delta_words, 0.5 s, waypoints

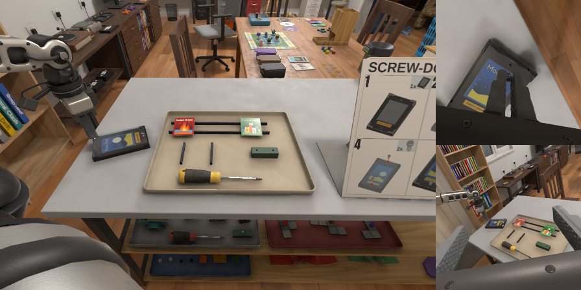R 277 -8 133, -66 15 74, 75 5 66, 110. L -339 367 444, 0 100 0, -70 0 72, 8. Base. Head 34 43. Camera 432, 0 68 73, 100 0 0

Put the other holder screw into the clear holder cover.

R right 0 L left 4 down 4 ccw 3 close 7 B500500500 E500500
